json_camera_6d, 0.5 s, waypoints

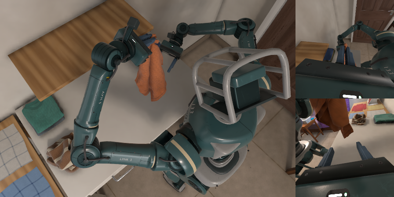R 71 -161 1079, -49 87 -2, -86 -48 19, 71. L 8 -197 716, 56 -42 71, 65 75 -7, 5. Base. Camera 1891, 1 -43 -90
{"right": {"position": [0.071, -0.161, 1.079], "rotation": [-0.158, -0.115, -0.981, -0.856, -0.478, 0.194], "gripper": 0.071}, "left": {"position": [0.008, -0.197, 0.716], "rotation": [0.507, -0.509, -0.696, 0.653, 0.753, -0.075], "gripper": 0.005}, "base": [0.000, 0.000, 0.000]}

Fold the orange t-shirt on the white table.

{"right": {"position": [0.035, -0.129, 1.072], "rotation": [-0.146, -0.161, -0.976, -0.873, -0.444, 0.204], "gripper": 0.071}, "left": {"position": [0.009, -0.197, 0.716], "rotation": [0.508, -0.508, -0.696, 0.653, 0.754, -0.074], "gripper": 0.007}, "base": [0.000, 0.000, 0.000]}
